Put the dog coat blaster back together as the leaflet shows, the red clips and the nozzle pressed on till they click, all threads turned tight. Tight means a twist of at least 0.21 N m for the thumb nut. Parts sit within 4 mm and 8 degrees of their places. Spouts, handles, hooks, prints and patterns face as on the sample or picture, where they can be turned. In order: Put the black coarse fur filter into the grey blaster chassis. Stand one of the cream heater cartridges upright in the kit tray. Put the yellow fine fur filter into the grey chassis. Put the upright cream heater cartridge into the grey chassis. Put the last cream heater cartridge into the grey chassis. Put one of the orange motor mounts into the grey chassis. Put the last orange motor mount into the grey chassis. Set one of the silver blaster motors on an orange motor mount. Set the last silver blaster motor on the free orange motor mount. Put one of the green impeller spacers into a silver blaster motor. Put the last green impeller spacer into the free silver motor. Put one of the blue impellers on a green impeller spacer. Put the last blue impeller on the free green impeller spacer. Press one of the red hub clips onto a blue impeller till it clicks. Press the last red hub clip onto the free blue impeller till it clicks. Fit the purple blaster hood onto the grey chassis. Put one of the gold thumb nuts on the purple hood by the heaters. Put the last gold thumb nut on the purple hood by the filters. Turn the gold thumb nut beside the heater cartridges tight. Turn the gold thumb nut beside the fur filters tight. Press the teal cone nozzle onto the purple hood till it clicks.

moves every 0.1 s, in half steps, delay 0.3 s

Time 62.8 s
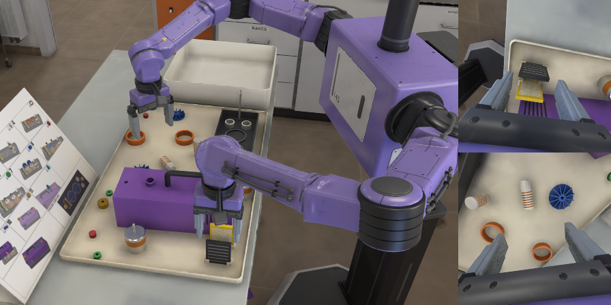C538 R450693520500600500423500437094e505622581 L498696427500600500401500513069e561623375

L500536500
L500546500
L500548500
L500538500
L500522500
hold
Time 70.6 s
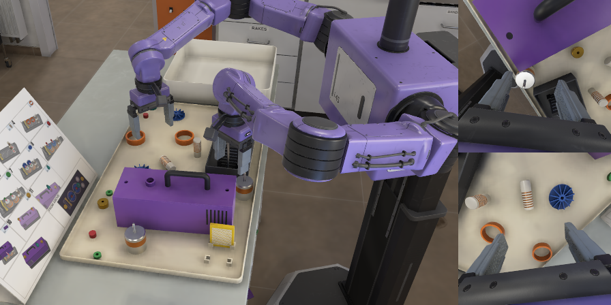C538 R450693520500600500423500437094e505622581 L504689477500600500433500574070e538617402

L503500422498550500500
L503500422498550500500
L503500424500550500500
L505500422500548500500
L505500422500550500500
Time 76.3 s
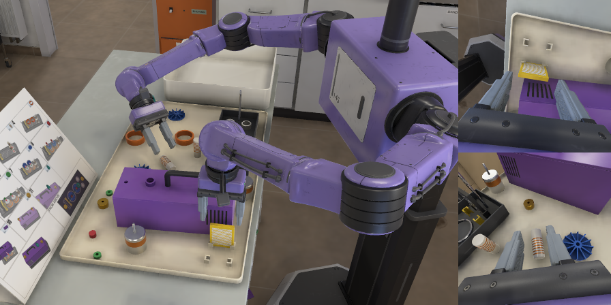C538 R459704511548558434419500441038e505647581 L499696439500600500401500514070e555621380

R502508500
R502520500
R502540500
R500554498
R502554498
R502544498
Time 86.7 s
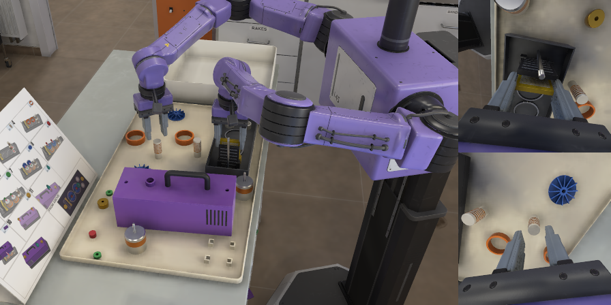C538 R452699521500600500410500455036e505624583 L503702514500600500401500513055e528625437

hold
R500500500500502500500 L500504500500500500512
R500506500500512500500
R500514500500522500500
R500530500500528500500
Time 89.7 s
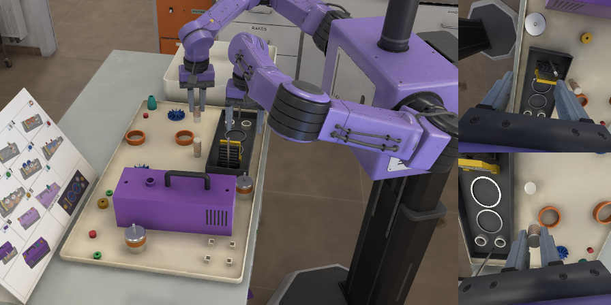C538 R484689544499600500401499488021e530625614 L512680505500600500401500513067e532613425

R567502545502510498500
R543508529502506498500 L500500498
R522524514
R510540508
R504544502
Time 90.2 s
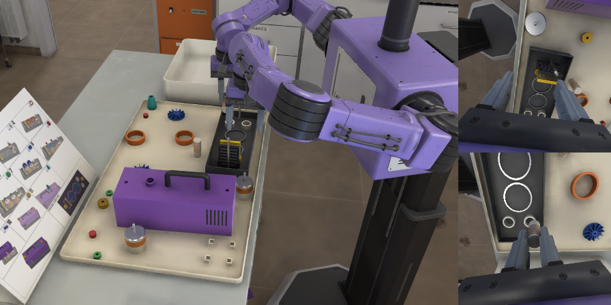C538 R501689557499600500400499497021e551636625 L512680506500600500401500513067e532613425

R500536500
R500522500
hold
hold
hold
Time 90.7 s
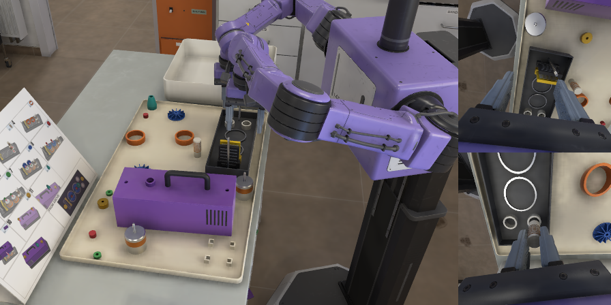C538 R502697557500600500400500497021e552637625 L512680505500600500401500513067e532613425

R502506500
R502514502
R502520502
R500522500
R500524500
R500524500
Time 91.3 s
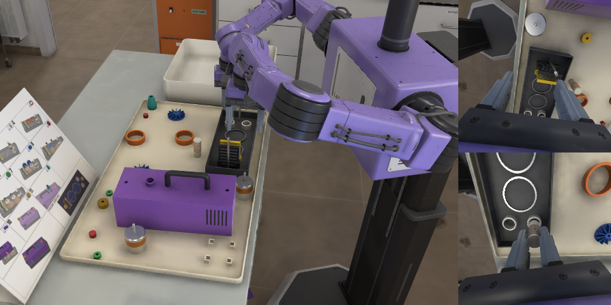C538 R503698558500600500400500497021e552638625 L512680505500600500401500513067e532613425

R500526500
R500528500
R500530500
R500528500
R500524500
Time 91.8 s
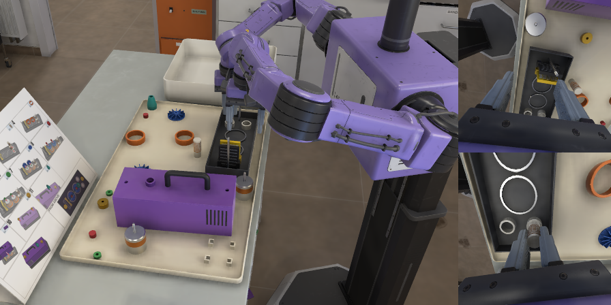C538 R503703558500600500400500497021e552638625 L512680505500600500401500513067e532613425

hold
hold
hold
hold
R500516500
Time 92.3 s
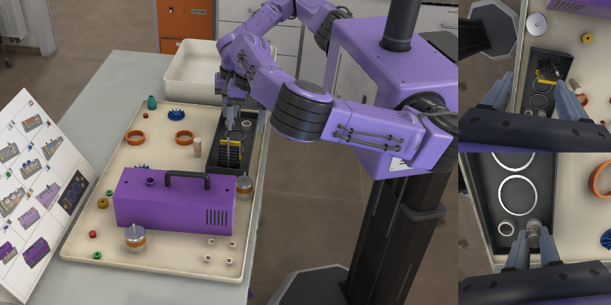C538 R503704558499600500400499497021e552638625 L513680505500600500401500513067e532613425

R500510500
R500504500
R500500500
hold
R500500500500500500513
hold
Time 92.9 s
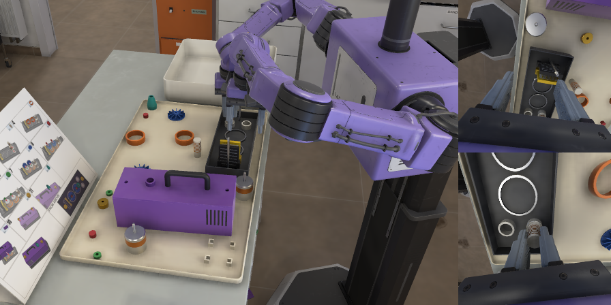C538 R503704558500600500400500497021e552638625 L512680505500600500401500513067e532613425

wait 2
R500498500
R500488500
R500472500
R500444498
R500416498
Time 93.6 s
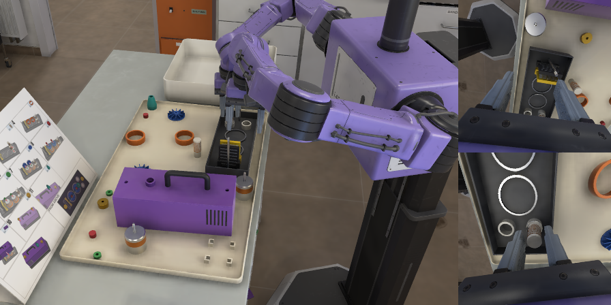C538 R503704558500600500400500497034e552638625 L512680505500600500401500513067e532613425

R500390498
R500378500
R500380500
R500394500
R502420500
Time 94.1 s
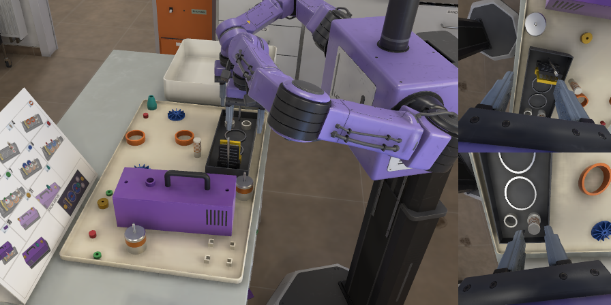C538 R502692558500600500400500497034e553638625 L512680505500600500401500513067e532613425

R502446500
R500472500
hold
hold
hold
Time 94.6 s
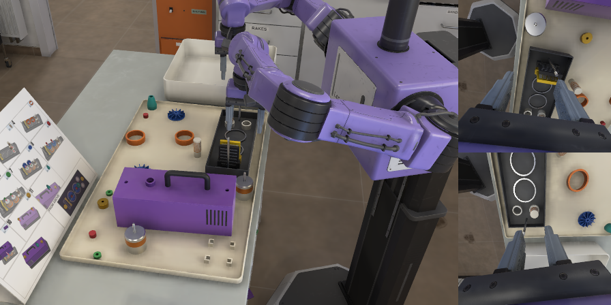C538 R503670558500600500400500497034e550634624 L512680505500600500401500513067e532613425

hold
B500500495
B500500485
B500500472
R502500502 B500500460
L502500504 B500500450
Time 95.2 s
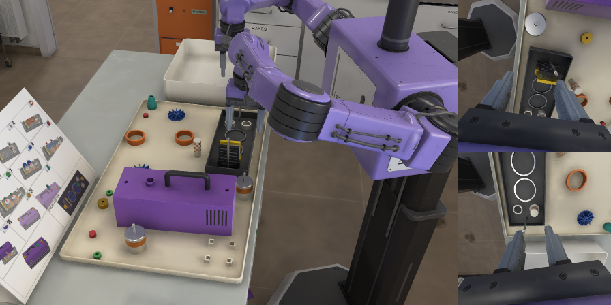C538 R503670558500600500400500498034e552634625 L512680506500600500401500513067e531613426

B500500441
R502500502 B500500433
B500500426
B500500420
B500500416
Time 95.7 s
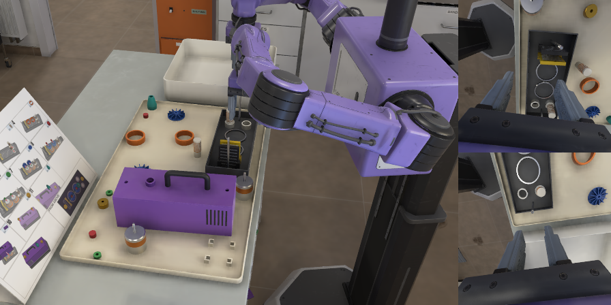C538 R514670574500600500401500514034e575634632 L514680520500600500404500529067e519613440

L502500502 B500500413
R502500500500502500500 L502500502500502500500 B500500412
B500500412
B500500415
L500498498 B500500419
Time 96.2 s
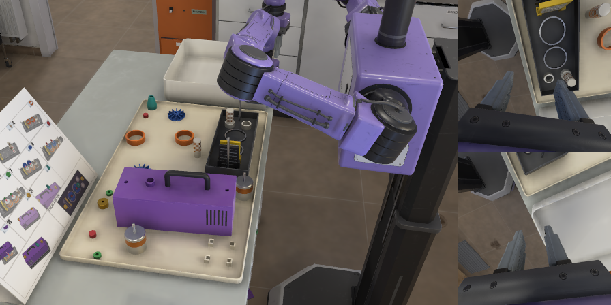C538 R538670596500600500409500541034e614634635 L524680544500600500416500554067e506613466

B500500425
B500500432
R498498498 L498500498 B500500440
B500500450
B500500460
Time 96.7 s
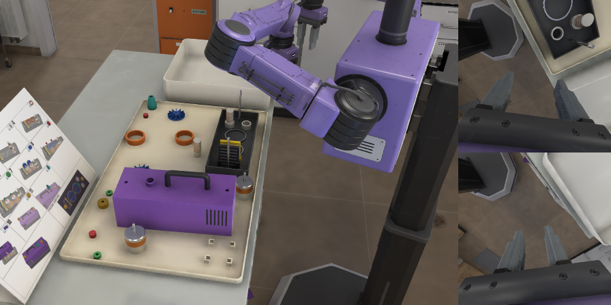C538 R568670610500600500424500565034e650634627 L540680565500600500435500576067e501613494

R498500498500498500500 L498500498500498500500 B500500471
B500500483
R496500498
L498500498
hold
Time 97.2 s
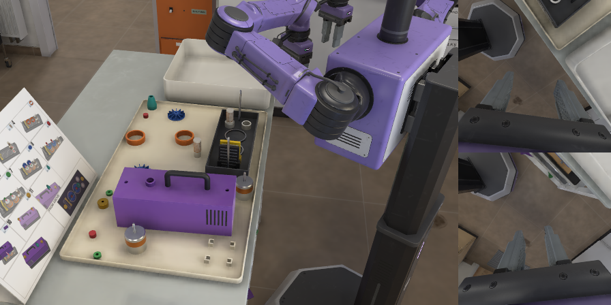C538 R584670614500600500434500575034e666634620 L550680573500600500447500585067e501613507

hold
L500500500
hold
hold
hold
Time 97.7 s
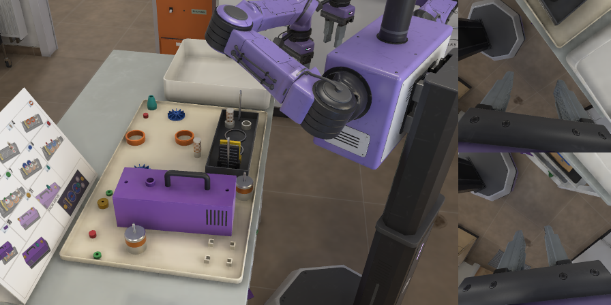C538 R584670614500600500434500575034e666634620 L550680573500600500447500584067e501613507

L490498492500504500500
L478498484500508500500
L455498467500514500500
L433500453500520500468
L411500438500528500500
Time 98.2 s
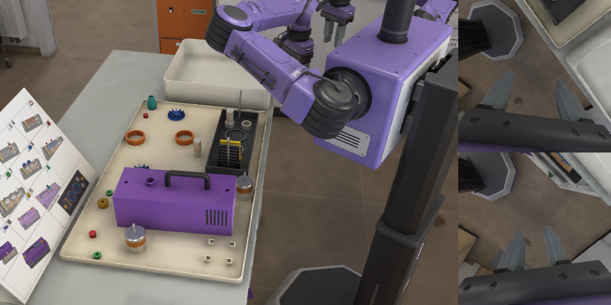C538 R584670614500600500434500575034e666634620 L549680572500600500448500585067e500612505

L399500430500532500500
L393500424500534500500
L391498424498534500500
L389500422498536500500
L389500424498536502500
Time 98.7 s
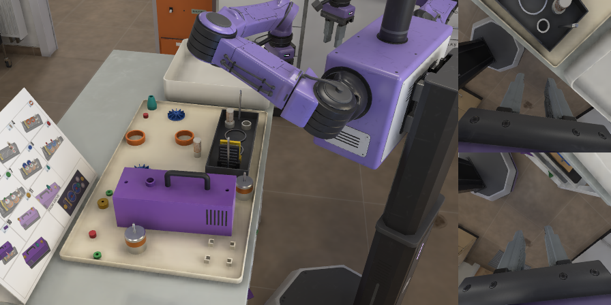C538 R584670614500600500434500575034e666634620 L531680560500600501465500594035e489611489

L389500424500536502500
L389502424500536502500
L391508424498534500500
L391520424498534500500
L397540428498532500500
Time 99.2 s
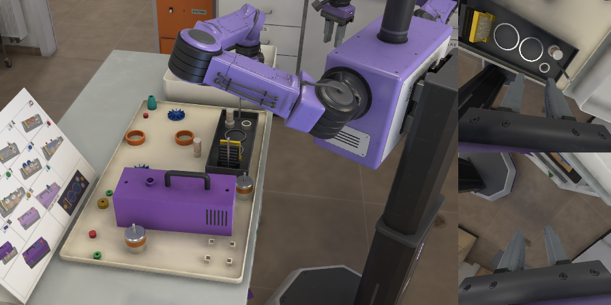C538 R584670614500600500434500575034e666634620 L508680544500600501490499600035e483611465

L403560434500530502500
L415576440500528502500
L427580449500524502500
L447566461500518502500
L464546475498512502500
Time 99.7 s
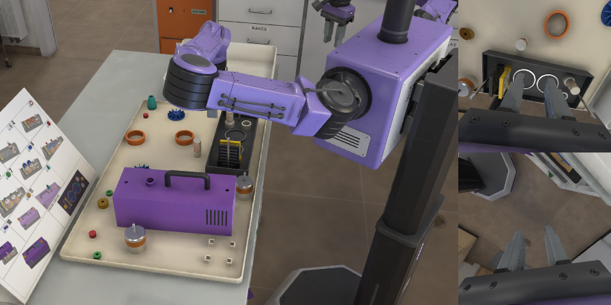C538 R584670614500600500434500575034e666634620 L487689529500600500513500599035e483616447

L482524488
hold
L498502500500500500500
hold
L500500500
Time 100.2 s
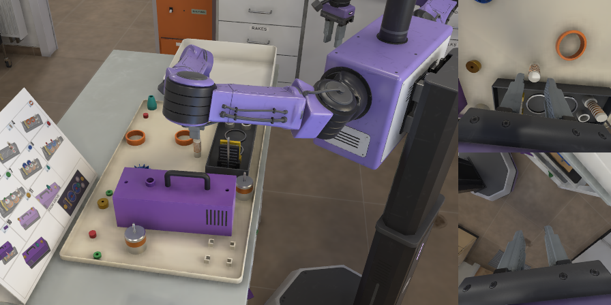C538 R584670614500600500434500575034e666634620 L480698524500600500522501597035e483620444

hold
L500508500
L500518500
L500534500
L502546500
L502546500
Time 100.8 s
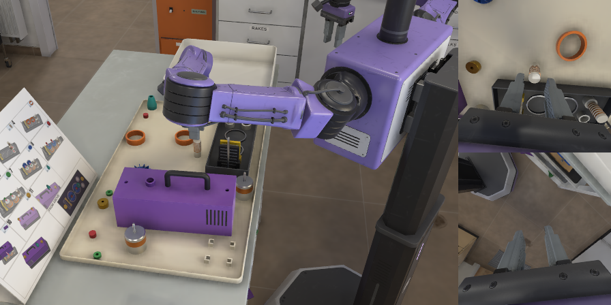C538 R584670614500600500434500575034e666634620 L480699524500600500522500598035e483620444

L502538500
hold
hold
hold
L500500500500500500465
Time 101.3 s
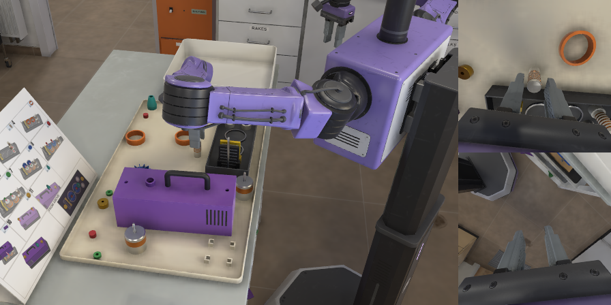C538 R584670614500600500434500575034e666634620 L480707524500600500522500598035e482623446

hold
hold
hold
L500498500
L500488500
